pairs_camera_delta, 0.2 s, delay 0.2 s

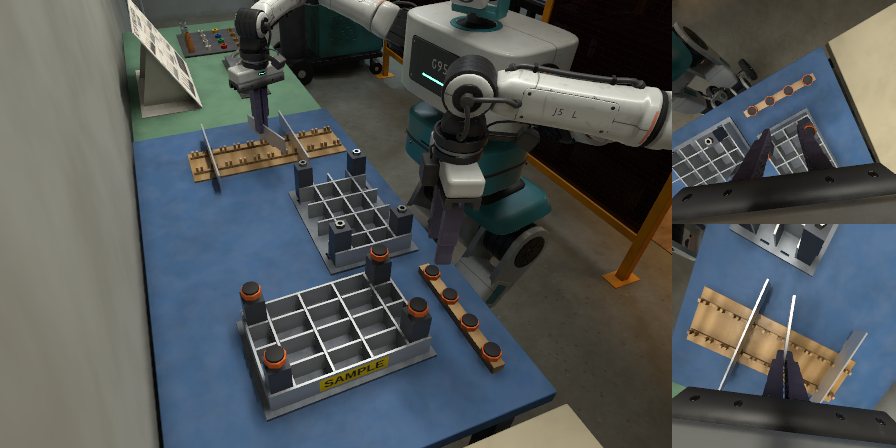R -193 -252 1209, -1 76 64, -77 40 -49, 4. L 163 31 730, 1 76 65, 1 65 -76, 48. Base. Camera 687, 0 -76 -64

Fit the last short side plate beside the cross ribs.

R: position x=+59 y=+31 z=-40 rotation rx=+0.2 ry=-20.8 rz=-17.9 grip=-4 | L: position x=+0 y=+0 z=+0 | base forward=+0 left=+0 turn_left=+0.0
